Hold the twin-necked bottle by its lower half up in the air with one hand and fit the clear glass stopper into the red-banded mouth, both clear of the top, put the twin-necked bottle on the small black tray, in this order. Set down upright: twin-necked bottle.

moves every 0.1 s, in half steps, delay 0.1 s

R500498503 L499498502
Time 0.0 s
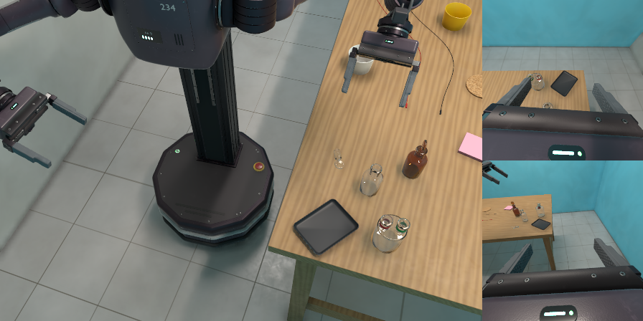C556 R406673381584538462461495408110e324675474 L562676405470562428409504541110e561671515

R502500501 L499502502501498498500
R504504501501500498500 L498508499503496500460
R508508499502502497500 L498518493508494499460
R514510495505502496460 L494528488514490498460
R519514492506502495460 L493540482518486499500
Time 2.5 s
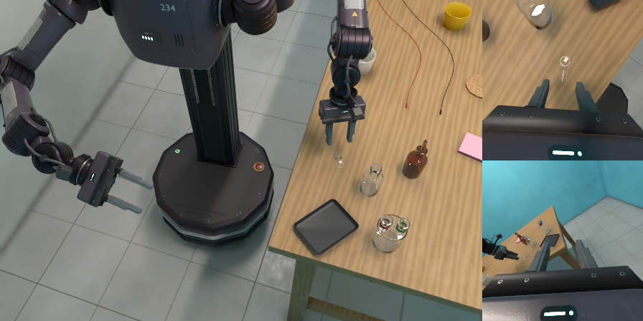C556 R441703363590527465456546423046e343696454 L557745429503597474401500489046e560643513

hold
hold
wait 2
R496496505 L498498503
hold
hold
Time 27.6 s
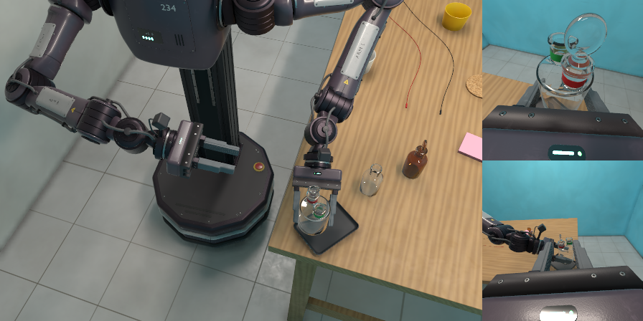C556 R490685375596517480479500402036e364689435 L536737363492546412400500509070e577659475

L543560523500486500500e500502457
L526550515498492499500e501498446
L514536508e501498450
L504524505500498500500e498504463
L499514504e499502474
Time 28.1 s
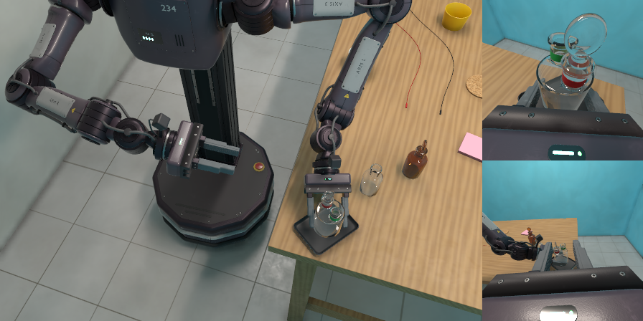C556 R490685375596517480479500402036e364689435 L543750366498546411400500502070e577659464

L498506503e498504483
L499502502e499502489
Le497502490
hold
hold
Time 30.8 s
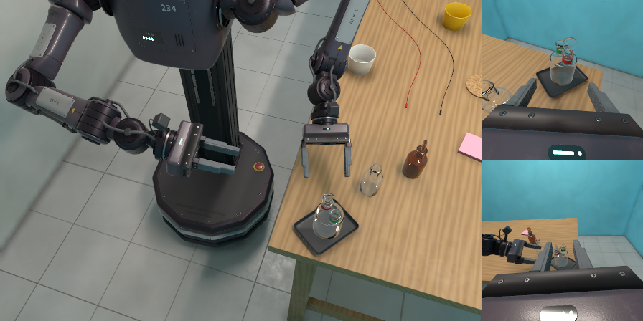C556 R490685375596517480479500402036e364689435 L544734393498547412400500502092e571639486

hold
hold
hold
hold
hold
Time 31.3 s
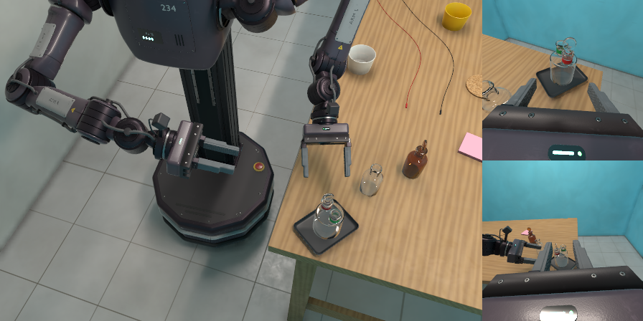C556 R490685375596517480479500402036e364689435 L544734393498547412400500502092e571639486

hold
hold
hold
hold
hold
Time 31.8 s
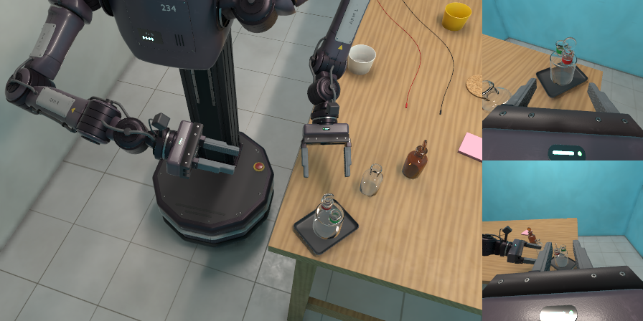C556 R490685375596517480479500402036e364689435 L544734393498547412400500502092e571639486

done
